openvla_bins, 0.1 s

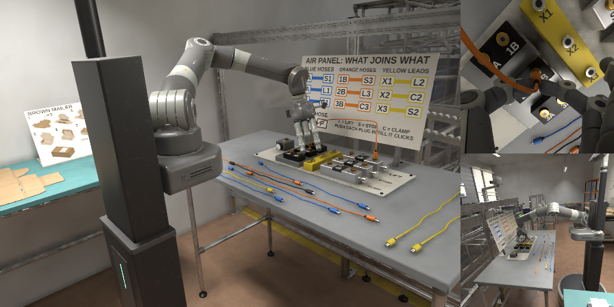R 327 -48 1389, 24 94 24, -14 28 -95, 6, tips 0 -17 159, 30 94 176, 0 12 161, -30 103 173. Base. Camera 521, -8 -94 -32

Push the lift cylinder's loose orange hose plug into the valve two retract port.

128 128 128 128 128 128 0 128 128 128 128 128 128 128 128 128 128 128 128 128 128 128
